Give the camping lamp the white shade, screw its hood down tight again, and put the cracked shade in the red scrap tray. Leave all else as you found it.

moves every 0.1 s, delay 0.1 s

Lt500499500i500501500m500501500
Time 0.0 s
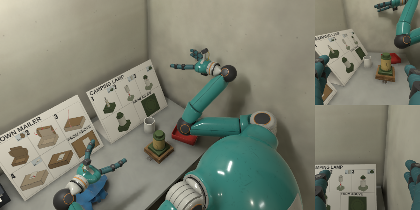C543 R532664504428513568568499573126t500425646i512574647m488574647e536718448 L452706401546510588587513453126t500575645i512426647m488426647e468744307

R495495501501500497500 L504501506497502499500t500491500i500509500m500509500
R488487503503501493500 L509502516493505497500t500488500i500512500m500512500
R479477507506501488500 L517501527491509502500t500489500i500511500m500511500
R472468513507500483500 L526500536491514512500t500492500i500511500m500511500
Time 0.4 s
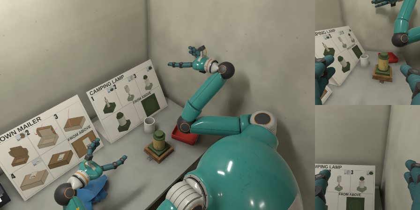C543 R529661504430516569569492572126t500425646i512574647m488574647e535716449 L455706405551515585585508447112t500565646i512436647m488436647e466741308

R470462518507500481500 L532500540494518522500t500493500i500511500m500511500
R471461522506500481500 L534501539498520529500t500494500i500511500m500511500
R473459524505498482500e502449509 L537504539502522534500t500494500i500511500m500511500e470461540
R476456524502496484500e502440499 L538507539504522535500t500494500i500511500m500511500e475465544
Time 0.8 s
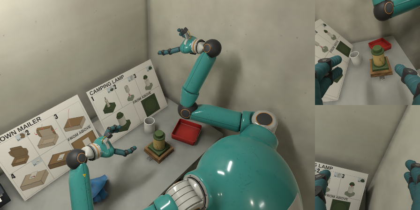C543 R516645513436530571563466570126t500425646i512574647m488574647e536702458 L469707422562541567560530426091t500557646i512449647m488449647e452728321

R480455519499495486500 L536507535503520534500t500493500i500511500m500511500
R485455514496495489500 L532505529500517532500t500492500i500510500m500510500e485475555
R490458509493495492500 L527502522496515530500t500491500i500505500m500505500e489476557
R494460503491494494500 L523498515493515527500t500491500i500504500m500504500
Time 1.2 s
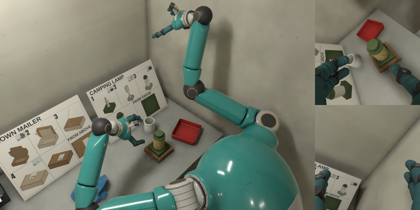C543 R508626521439545565550457576126t500425646i512574647m488574647e541674460 L484711435552569550516550415070t500548646i512461647m488461647e442714342

R496465498491494495500 L521495510491516526500t500491500
R498471495492495497500 L520493509490517524500t500501500i500503500m500503500
R499480495494496498500 L520495509489518523500t500492499i500509499m500509499
R499487496496498499500 L521498510487518522500t500496500i500501500m500501500e514462552
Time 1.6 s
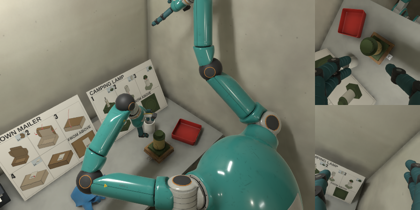C543 R506612520439558554541464584126t500425646i512574647m488574647e555649461 L492710439530591528477536410060t500542646i512464647m488464647e442702368

R499493497498499500500 L522504510486516520500t500490498i500506499m500506499e517456543
L522512509486513518500t500499500i500496500m500496500e520463539
L516516506489504514500t500501500e516473528
L507515501494493508500e510480510
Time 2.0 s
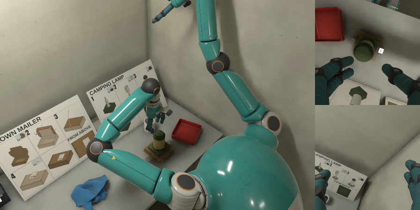C543 R506610519438560552539466586126t500425646i512574647m488574647e561642461 L501714443504600502451504413052t500535645i512466646m488466646e451683391

L502511497497491504500t500502500e503488500
Le501495499
hold
hold
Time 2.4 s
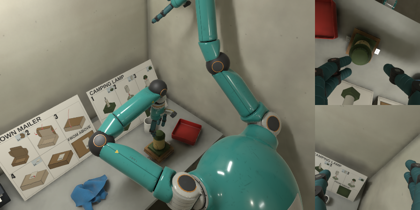C543 R506610518438559552539466586126t500425646i512574647m488574647e561642460 L502717442500600500459500409055t500537645i512464646m488464646e452680391

L500501501
R500500500 L502506504
L503512507
L503517508
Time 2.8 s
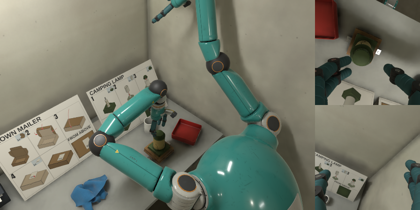C543 R506610518438559552539466586126t500425646i512574647m488574647e561642461 L502719443500600500458500409056t500537645i512464646m488464646e452680392

L503519507
L503518505
L502515503t500496500i500504500m500504500
L501512501t500488500i500512500m500512500
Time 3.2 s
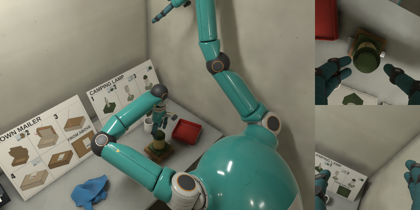C543 R506610519438559552539466586126t500425646i512574647m488574647e561642461 L503726446500600500458500409055t500537645i512464646m488464646e452684395

L500509500t500488500
Li500508500m500508500
Lt500494498i500504499m500504499
Lt500487495i500509497m500509497
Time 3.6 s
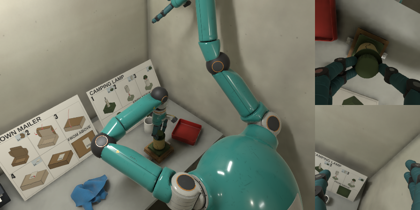C543 R506610518438559552539466586126t500425646i512574647m488574647e561642461 L503729446500600500458500409034t500526645i512475646m488475646e452687395

Lt500479492i500516495m500515495
Lt500479492i500517495m500516495
L500500500500492500500t500478492i500518495m500517495
L500500500500471500500m500517495
L500499500500452500500e500490497
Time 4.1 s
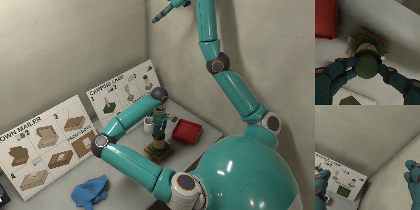C543 R506610519438559552539466586126t500425646i512574647m488574647e561642461 L504729446500600500468500405031t500524644i512476646m488476646e452687395

L500499501500444500500
L500500501500442500500
L500500500500441500500
L500500500500442500500e501489497
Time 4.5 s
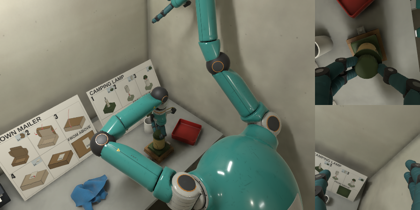C543 R506610518438559552539466586126t500425646i512574647m488574647e561642461 L504729446500600500549500413031t500524644i512476646m488476646e452683394

L500500500500442500500
L500500501500442500500
L500500500500443500500
L500500500500442500500e501489496
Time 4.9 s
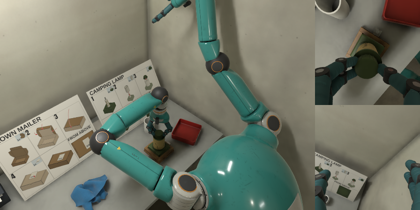C543 R506610519438559552539466586126t500425646i512574647m488574647e561642461 L504729447500600500598500481031t500524644i512476646m488476646e452679393

L499500500500441500500
L499499501500442500500
R500499500 L499499501500442500500
L500500500500442500500e503487497
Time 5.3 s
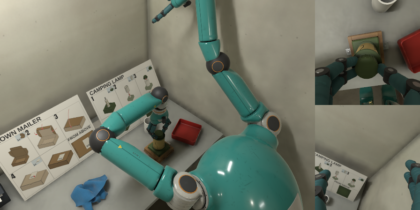C543 R506610519438559552539466586126t500425646i512574647m488574647e561642461 L504729447500600500570500571031t500524644i512476646m488476646e453675391

L500500500500442500500
L499499500500442500500
L499499500500442500500
L500500500500442500500e504488498
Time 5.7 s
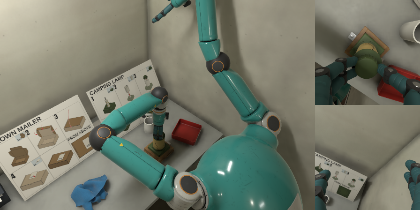C543 R506610519438559552539466586126t500425646i512574647m488574647e561642461 L503729447500600500502500600031t500524644i512476646m488476646e454671390

L500500500500441500500
L500499500500442500500
L500499500500442500500
L499500500500443500500e504488497
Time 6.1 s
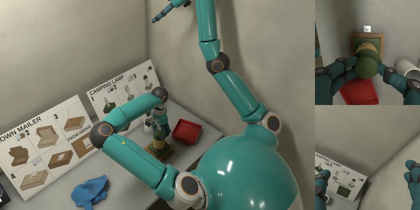C543 R506610519438559552539466586126t500425646i512574647m488574647e561642461 L503729447500600500424500565031t500524644i512476646m488476646e455666389

L500499500500442500500
L500499500500442500500t500486496i500512497m500512497
L500500500500442499500t500497499i500503499m500503499
L500500500500449499500t500501500i500499500m500499500e505488496
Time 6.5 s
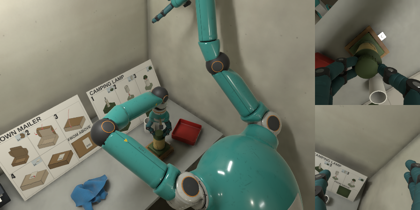C543 R506610519438559552539466586126t500425646i512574647m488574647e561642461 L503729447500600500401500484031t500525645i512476646m488476646e457662389

L500500500500470500500t500502500i500497500m500497500
Lt500503500i500496500m500496500
Lt500504500i500494500m500495500
Lt500505500
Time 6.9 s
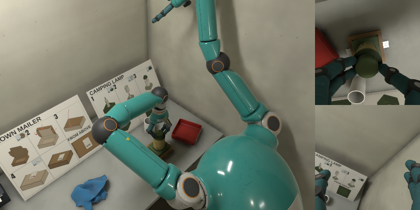C543 R506610519438559552539466586126t500425646i512574647m488574647e561642461 L503729447500600500414500450038t500528645i512473647m488473646e459658388

Li500497500m500497500
L500500500500511500500
L500500500500535500500
L500500500500553500500
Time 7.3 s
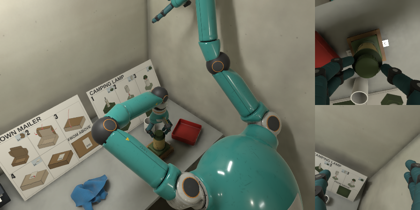C543 R506610519438559552539466586126t500425646i512574647m488574647e561642461 L503729447500600500404500471046t500532645i512469647m488469646e458660388

L500500500500559500500
L500500501500559500500e496510503
L500500501500559500500
L501500500500560500500
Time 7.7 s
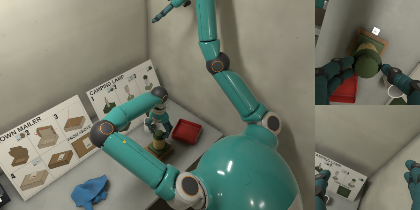C543 R506610519438559552539466586126t500425646i512574647m488574647e561642461 L503729447500600500412500547046t500532645i512469647m488469646e456664389

L500501500500559500500
L500500500500559500500e497509502
L500500500500560500500
L501500500501560500500
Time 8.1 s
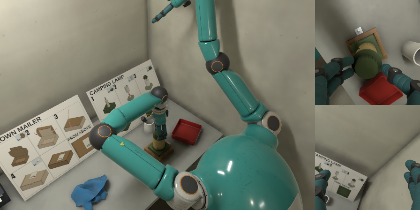C543 R506610519438559552539466586126t500425646i512574647m488574647e561642461 L504729447500600500481500598046t500532645i512469647m488469646e455669390

L501501500501559500500
L500500500500559501500e498508502
L501500500500559501500
L501500499500560500500
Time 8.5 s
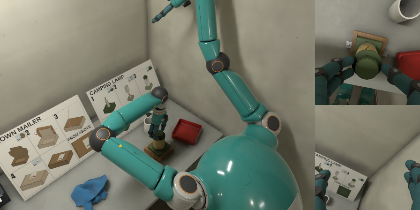C543 R506610519438559552539466586126t500425646i512574647m488574647e561642461 L504729447500600500573500568046t500532645i512469647m488469646e453674392

L500500499500560500500e498508501
L500500500500559500500
L500500500500559500500
L500500500500559500500
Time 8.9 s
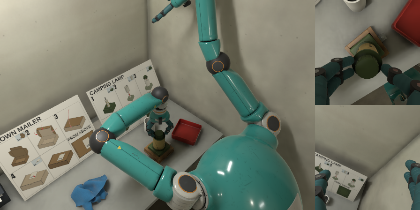C543 R506610519438559552539466586126t500425646i512574647m488574647e561642460 L504729447500600500600500496046t500532645i512469647m488469646e453677392

L500500499500560500500e499508502
L500500499500560500500
L500500500500559500500
L500501500500560500500t500493500i500507500m500507500e500506502
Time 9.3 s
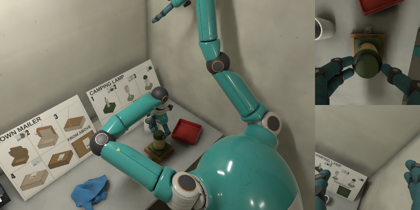C543 R506610519438559552539466586126t500425646i512574647m488574647e561642461 L504729446500600500560500420046t500532645i512469647m488469646e452682393

L499501500500560500500t500499500i500501500m500501500
L499500500500548500500t500494499i500505499m500504499
L500500500500524500500t500496500i500505500m500504500
hold
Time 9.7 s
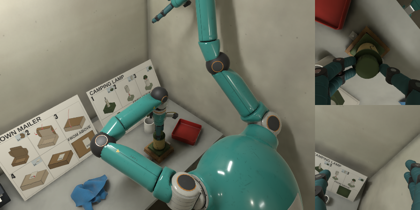C543 R506610519438559552539466586126t500425646i512574647m488574647e561642461 L504729446500600500488500401038t500528645i512473646m488473646e452685394

Lt500502501
L500500501500500500500i500499500m500500501
Lt500494499i500504499m500503500
Lt500488497i500509498m500507498
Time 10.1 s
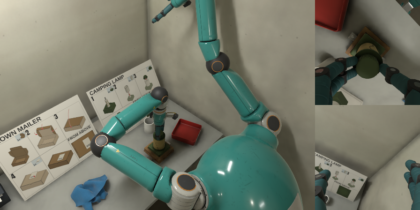C543 R506610519438559552539466586126t500425646i512574647m488574647e561642461 L504729446500600500486500401036t500529645i512475647m488475647e452685394

L500500500500489500500t500483495i500512497m500511497
L500500500500465500500
L500500500500447500500t500484495i500512497m500511497
L500499500500441500500e500489498
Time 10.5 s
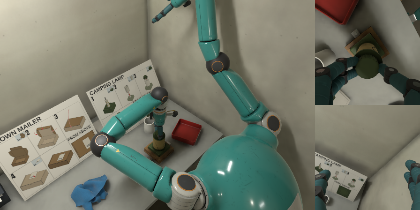C543 R506610519438559552539466586126t500425646i512574647m488574647e561642461 L504729446500600500520500402032t500526645i512477646m488477646e452685394

L500499500500441500500
L500500501500440500500
L500500501500441500500e502489498
L500499501500441500500
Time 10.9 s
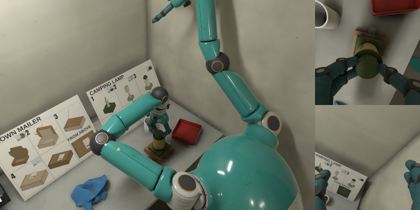C543 R506610519438559552539466586126t500425646i512574647m488574647e561642461 L504729446500600500589500454031t500526645i512477647m488477646e452681393

L500500500500440500500
L500500500500440500500
L500500500500440500500e503488498
L500500501500440500500
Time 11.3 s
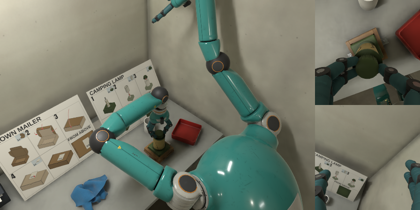C543 R506610519438559552539466586126t500425646i512574647m488574647e561642461 L504729447500600500587500550031t500526645i512477647m488477646e453675392

L500499501500440500500
L500499500500440500500
L499500500500440500500e503488497
L499500500500440500500
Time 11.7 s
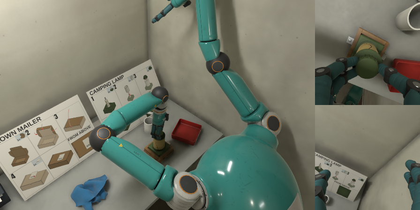C543 R506610519438559552539466586126t500425646i512574647m488574647e561642461 L504729447500600500525500597031t500525645i512477647m488477646e454672391

L500499500500440500500
L500500500500440500500e503489497
L499500500500440500500
L499499500500440500500
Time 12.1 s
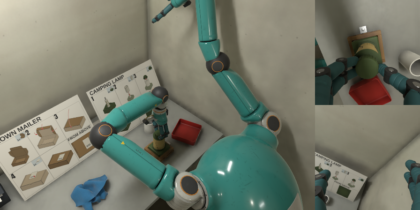C543 R506610519438559552539466586126t500425646i512574647m488574647e561642461 L504729447500600500440500580031t500525645i512477647m488477646e455667390

L499499500500440500500e504488496
L500499500500440500500
L500500500500441500500t500492498i500507498m500506499
L500500500500440500500t500499500i500501500m500501500e505487497
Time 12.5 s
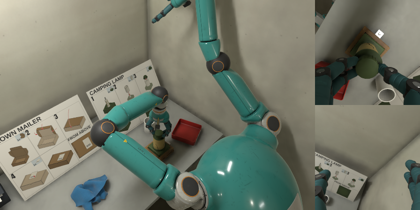C543 R506610519438559552539466586126t500425646i512574647m488574647e561642461 L504729446500600500400500503031t500525645i512477647m488477646e457663389

L500499500500452500500t500501500i500499500m500499500
L500500500500475500500t500503500i500498500m500498500
Lt500503500i500496500m500496500
Lt500505500i500493500m500494500
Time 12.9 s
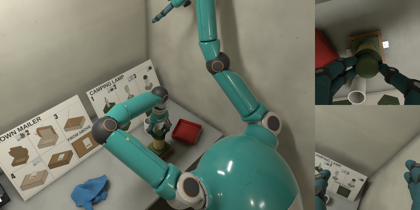C543 R506610519438559552539466586126t500425646i512574647m488574647e561642461 L504729446500600500414500449037t500529645i512474647m488474647e459659388

hold
hold
L500500500500525500500
L500500500500550500500
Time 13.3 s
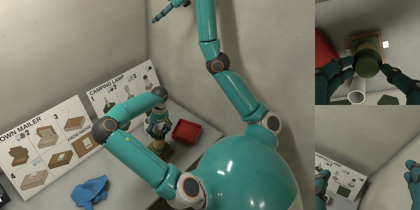C543 R506610519438559552539466586126t500425646i512574647m488574647e561642461 L504729446500600500411500454046t500532645i512468647m488469647e459659388

L500500500500559500500
L500500500500559500500e496510502
L500500500500560500500
L500500501500559500500
